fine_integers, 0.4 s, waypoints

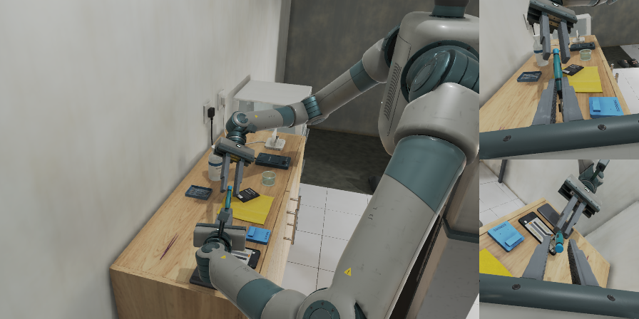R 520 19 141, -14 86 -50, 81 39 44, 32. L 508 94 110, 17 -96 -21, -99 -17 0, 10. Base. Camera 283 878 726, 21 -86 -47, -97 -25 3
51984,1856,14106,-9795,-20992,-11057,3233,50773,9381,11004,15024,-12649,12166,1042,0,0,0

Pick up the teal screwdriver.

51359,5648,11952,-9798,-21131,-11037,3233,50777,9415,11010,15016,-12644,12167,33,-9,2,2
